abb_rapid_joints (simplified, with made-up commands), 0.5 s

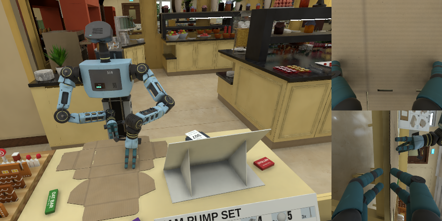R joints 36 16 -120 112 -51 -98 103, 293 45 800, 93 29 -24, 24 3 97, 14, tips 19 -15 131, 19 15 131, -19 15 131, -19 -15 131. L joints 42 35 -46 90 60 -90 45, 505 169 799, 3 -20 -98, -99 -13 0, 112, tips 19 93 114, 19 -94 113, -19 -95 113, -19 95 112. Torso joints 662. Base. Camera 1369 351 1491, -90 2 -44, 4 100 -3
T_ROB_R: MoveAbsJ [35.8,15.5,-120.0,112.5,-51.0,-98.4,103.3], v10, fine, tool0;
T_ROB_R: g_MoveTo 14.0;
T_ROB_R: Set_thumb [18.6,-15.1,131.0];
T_ROB_R: Set_index [18.6,15.1,131.2];
T_ROB_R: Set_middle [-18.6,15.1,131.2];
T_ROB_R: Set_ring [-18.6,-15.2,131.2];
T_ROB_L: MoveAbsJ [41.8,35.1,-46.4,90.0,60.0,-90.2,44.8], v10, fine, tool0;
T_ROB_L: g_MoveTo 111.7;
T_ROB_L: Set_thumb [18.6,93.2,113.8];
T_ROB_L: Set_index [18.6,-93.7,113.3];
T_ROB_L: Set_middle [-18.6,-94.6,112.5];
T_ROB_L: Set_ring [-18.6,95.5,111.8];
Set_torso [661.7];
Set_base [0.0,0.0,0.0];

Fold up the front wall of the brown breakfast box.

T_ROB_R: MoveAbsJ [35.9,15.5,-119.9,112.6,-50.9,-98.4,103.2], v10, fine, tool0;
T_ROB_R: g_MoveTo 14.2;
T_ROB_R: Set_index [18.6,15.3,131.2];
T_ROB_R: Set_middle [-18.6,15.3,131.2];
T_ROB_R: Set_ring [-18.6,-15.3,131.2];
T_ROB_L: MoveAbsJ [42.3,32.5,-47.3,88.7,58.9,-89.8,46.0], v30, fine, tool0;
T_ROB_L: Set_thumb [18.6,94.0,112.7];
T_ROB_L: Set_index [18.6,-94.7,112.3];
T_ROB_L: Set_middle [-18.6,-94.0,113.2];
T_ROB_L: Set_ring [-18.6,93.0,114.3];
